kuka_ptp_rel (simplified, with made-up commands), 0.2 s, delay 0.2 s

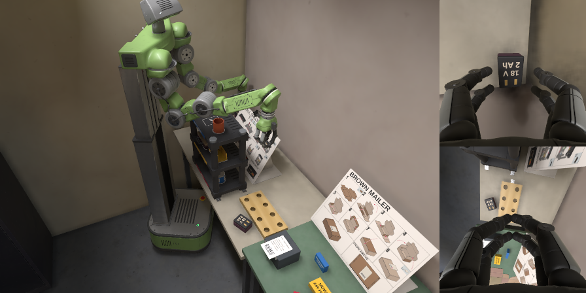R joints 15 18 90 7 66 -155 10, 558 -323 1160, 0 0 -100, 76 65 0, 0, tips 18 -8 146, 18 5 146, -18 6 145, -18 -7 146. L joints 43 11 32 41 141 96 45, 409 565 808, -6 17 -98, -43 88 18, 70, tips 19 43 147, 18 -43 146, -18 -43 147, -18 43 146. Torso joints 802. Base. Camera 477 -1442 2022, -9 78 -62, 100 10 -3

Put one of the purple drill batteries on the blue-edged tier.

L: PTP_REL {A1 -0.01, A2 0.25, A3 -0.21, A4 -0.17, A5 0.07, A6 -0.17, A7 0.11}
L: GRIP(70.7)
